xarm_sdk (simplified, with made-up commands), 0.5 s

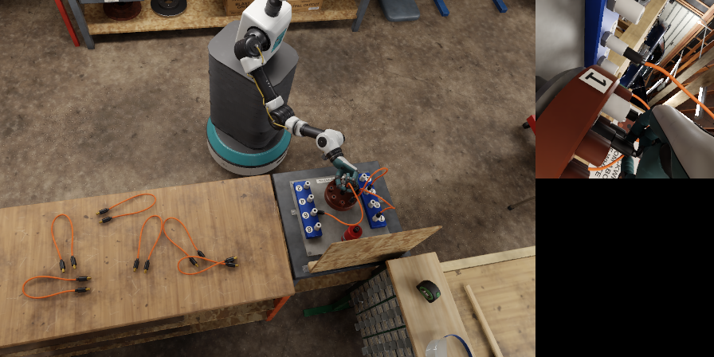R 747 -490 1001, 41 -90 -16, 91 41 -2, 0, tips 13 38 106, 19 58 108, 6 43 67, -10 41 62, -22 39 56. Base. Camera 738 -1282 2387, -18 42 -89, 83 55 10
arm.set_servo_cartesian([746.6, -489.9, 1000.7, -174.6, 80.6, 119.7])
arm.set_gripper_position(0)
arm.move_thumb(12.7, 38.0, 105.9)
arm.move_index(18.6, 57.8, 107.7)
arm.move_middle(6.4, 43.4, 66.9)
arm.move_ring(-10.3, 41.0, 62.3)
arm.move_little(-21.7, 38.9, 55.8)
base.move(0.0, 0.0, 0.0)

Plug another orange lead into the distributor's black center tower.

arm.set_servo_cartesian([743.6, -484.2, 997.1, -177.6, 80.0, 117.0])
arm.set_gripper_position(116)
arm.move_thumb(17.7, 26.8, 106.1)
arm.move_index(17.2, 66.8, 107.4)
arm.move_middle(6.1, 43.9, 78.3)
arm.move_ring(-9.9, 40.5, 66.8)
arm.move_little(-21.3, 39.1, 59.2)
